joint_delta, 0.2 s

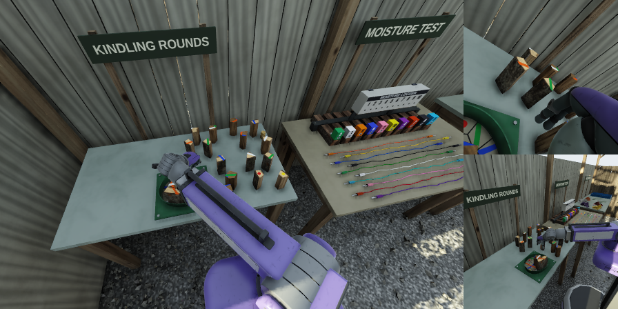R joints -35 85 14 -40 -69 67, 569 234 167, 4 -9 -99, 91 -41 8, 55, tips 15 13 122, 23 83 123, 7 83 123, -8 32 79, -18 32 70. Torso joints 699. Base. Head -12 50. Camera 31 156 874, 63 -14 -77, -21 -98 0

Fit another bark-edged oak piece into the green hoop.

R579499494529561429500t500500499i500500499m500500500r500500499l500500501 B500500500
